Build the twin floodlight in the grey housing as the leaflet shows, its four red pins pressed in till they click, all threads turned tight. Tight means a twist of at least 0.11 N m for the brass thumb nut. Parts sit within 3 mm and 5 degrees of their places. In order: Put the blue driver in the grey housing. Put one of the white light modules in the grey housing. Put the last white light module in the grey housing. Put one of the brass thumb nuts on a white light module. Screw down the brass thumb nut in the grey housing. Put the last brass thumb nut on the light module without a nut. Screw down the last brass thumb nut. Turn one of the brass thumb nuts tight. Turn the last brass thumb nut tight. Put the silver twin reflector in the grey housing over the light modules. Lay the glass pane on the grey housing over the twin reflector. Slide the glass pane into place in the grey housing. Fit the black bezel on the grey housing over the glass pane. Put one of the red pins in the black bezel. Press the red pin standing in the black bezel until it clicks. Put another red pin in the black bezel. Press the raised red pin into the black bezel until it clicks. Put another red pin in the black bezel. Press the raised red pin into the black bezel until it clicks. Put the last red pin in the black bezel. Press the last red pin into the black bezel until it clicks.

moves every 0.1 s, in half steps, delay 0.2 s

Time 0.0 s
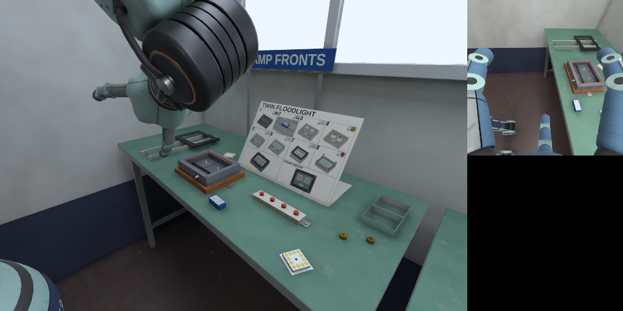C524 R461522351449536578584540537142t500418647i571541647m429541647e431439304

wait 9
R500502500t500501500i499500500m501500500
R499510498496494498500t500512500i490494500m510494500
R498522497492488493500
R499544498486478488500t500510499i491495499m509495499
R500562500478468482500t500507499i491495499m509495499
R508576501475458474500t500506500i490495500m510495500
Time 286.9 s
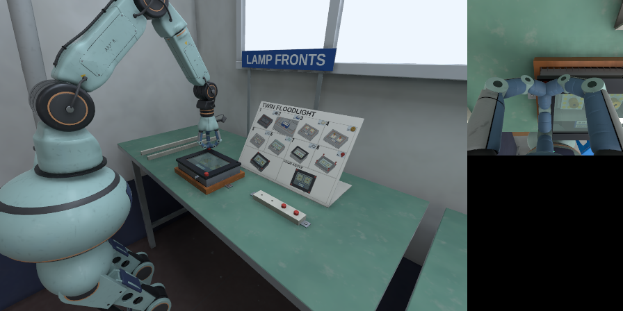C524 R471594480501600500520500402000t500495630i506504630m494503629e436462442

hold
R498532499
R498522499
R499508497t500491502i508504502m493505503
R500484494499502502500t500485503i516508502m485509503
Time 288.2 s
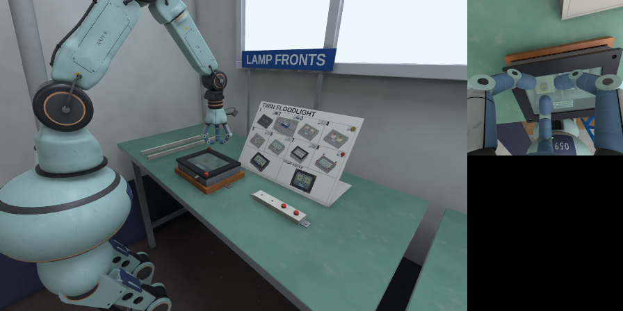C524 R484582461500600501497501400027t500478632i518511632m481511633e438454427

R566508413498532499500
R566512413498532499500
R566514413498530499500
R566516411500530500500
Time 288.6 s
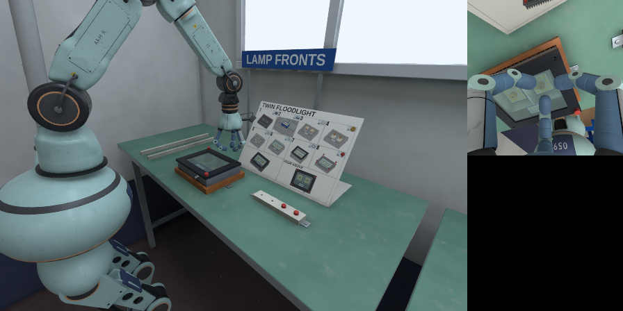C524 R499583442500600500472500404027t500478632i518511632m481511633e445457419

R566518413500528500500
R566520413498528499500
R562524416498528499500
R562526416499526497500
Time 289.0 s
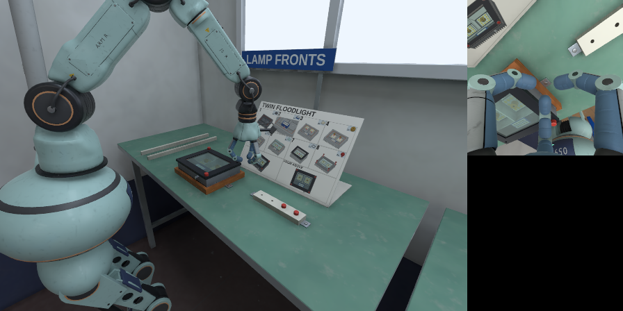C524 R513587423499600501452500413027t500478632i518511632m482511633e455462411

R562528416499524497500
R562532416498524499500
R558536423498522499500
R549534435500518500500
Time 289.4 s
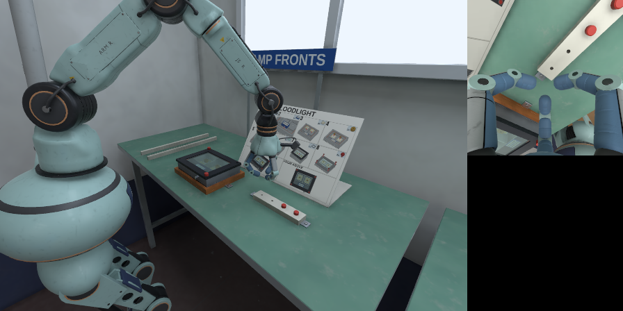C524 R526592404499600500435500424027t500478632i518511632m482511633e465472403

R537530450501514498500
R525526467499508497500
R512522483499504497500
R505512493
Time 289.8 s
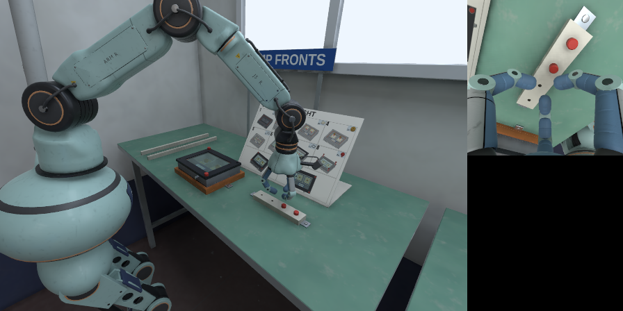C524 R536599391499600501426500433027t500478632i518511632m482511633e471481396

hold
hold
hold
R500508500
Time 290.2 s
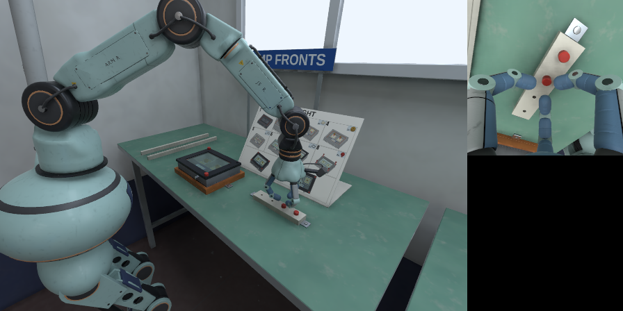C524 R537602389500600500425500433027t500478632i518511632m482511633e472482396

R498518499
R499522497499502502500
R499522497
R498520499
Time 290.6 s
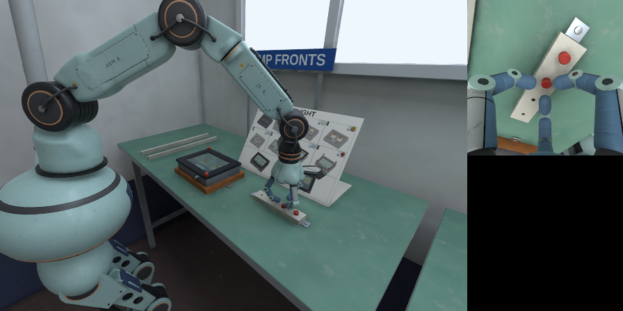C524 R537605389500600500425500434027t500478632i518511632m482511633e473484396

R498514499
hold
R500502500
hold
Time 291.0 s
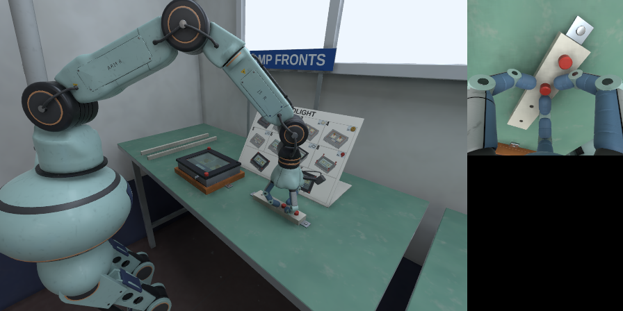C524 R537607389499600500425500434026t500478632i518511632m482510632e474486396

hold
Rt500505500i496497500m504498500
hold
Rt500504500m504498500
Rt500504500i496498500m504498500
Ri496498500m504498500
Rt500504500m504498500
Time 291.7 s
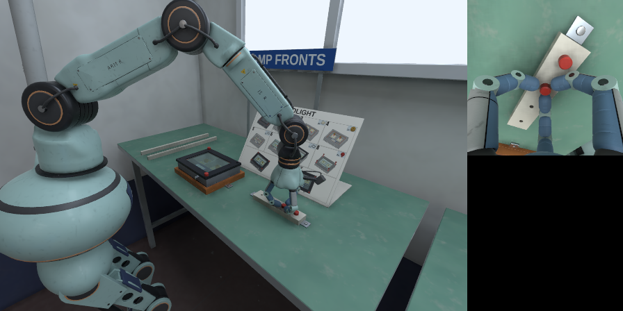C524 R537607389500600500425500434017t500483632i514508632m486508632e474486396

Rt500504500i500500501m499501500
Rt500500499i498499499m502499499
Rt500501498i495497497m505497497
hold
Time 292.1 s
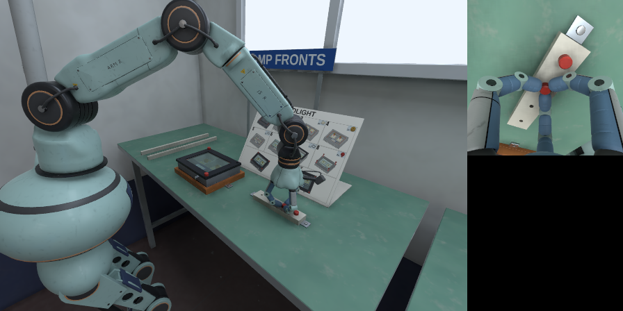C524 R537607389500600500425500434012t500487633i512507633m487508633e474485396

Rt500503498
Rt500503499
hold
hold
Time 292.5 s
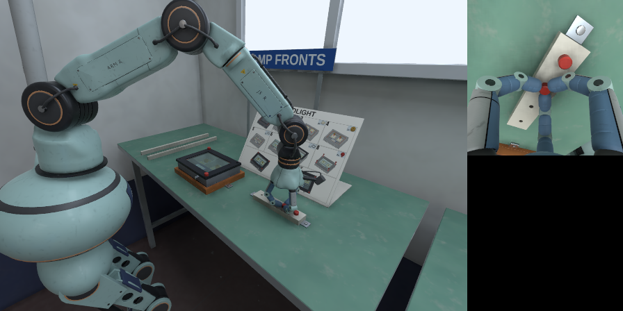C524 R537607389499600500425500434011t500486632i511506632m488507632e474486396

R500494500
R500486500
R499474502
R497464508
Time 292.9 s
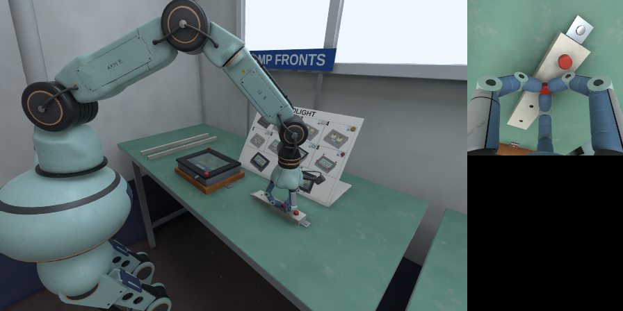C524 R537607389500600500425500434011t500486632i511506632m488507632e473485396

R483456528
R469452550500498500500
R454454573
R446458585500498500500
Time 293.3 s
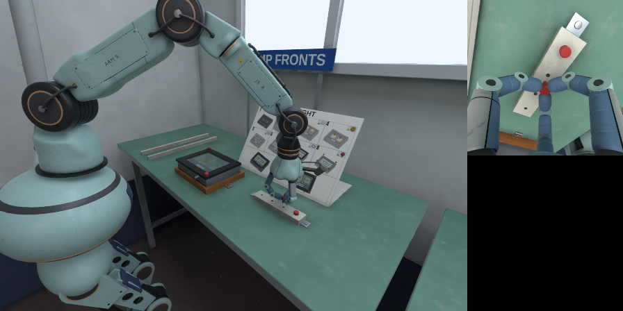C524 R534598393500600500425500434011t500486632i511506632m488507632e468477399

R441466591500496500500
R441472593
R442476596501494503500
R442480596501492503500
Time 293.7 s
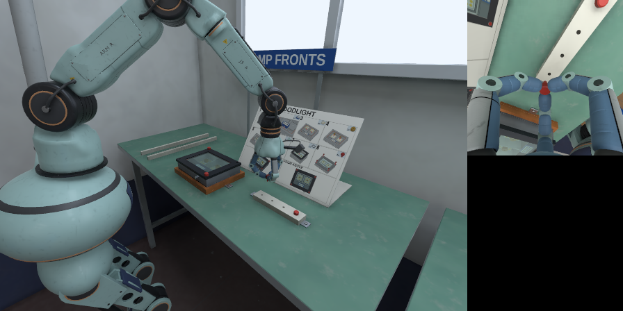C524 R523590412501600499427500432011t500486632i511506632m488507632e459466409

R441488593501492503500
R441496591502494501500
R450504580500494500500
R460512564500494500500
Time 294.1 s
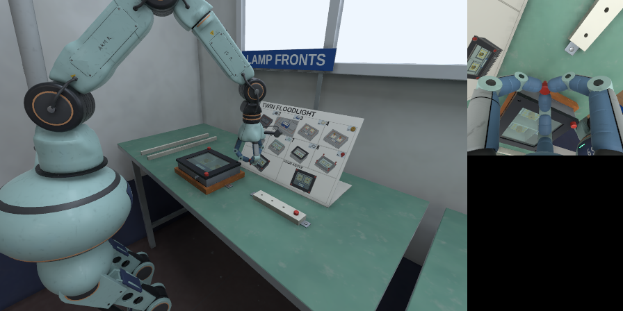C524 R510586433500600500430500428011t500486632i511506632m488507632e451461418

R475516540
R485516522
R497510509
R499504502
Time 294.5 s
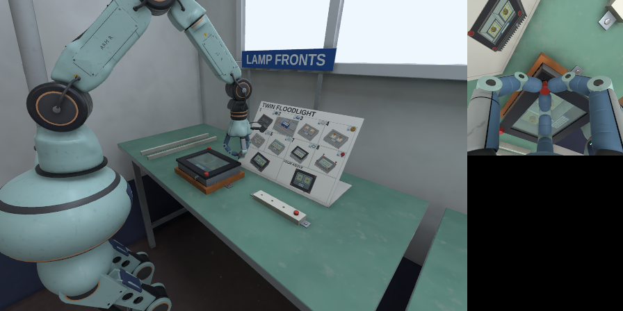C524 R502589444500600499432500426011t500486632i511506632m488507632e449461423

hold
hold
R499504496
R498510493502498501500
